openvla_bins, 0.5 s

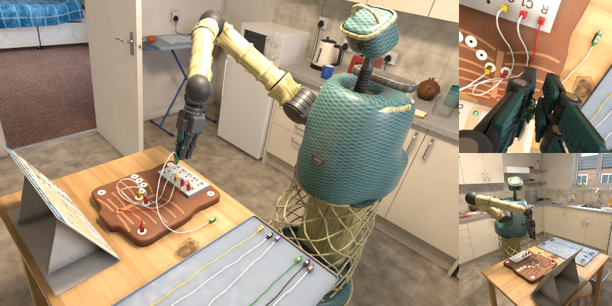R -159 0 1129, -26 90 36, 73 42 -54, 11. Base. Camera 846, 12 -85 -51

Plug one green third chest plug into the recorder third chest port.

96 131 206 120 124 134 0 128 128 128
